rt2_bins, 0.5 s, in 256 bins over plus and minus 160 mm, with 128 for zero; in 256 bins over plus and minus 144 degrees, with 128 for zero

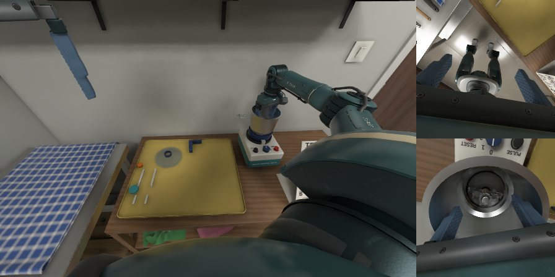R 448 -623 1005, 0 0 -100, 13 99 0, 86. L 351 33 1337, 0 0 -100, 0 -100 0, 110. Base. Head -35 42. Camera 98 -48 1422, 61 -43 -67, -57 -82 0

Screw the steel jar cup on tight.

0 128 129 127 128 128 179 55 128 128 128 128 128 128 0 128 128 128 128 128
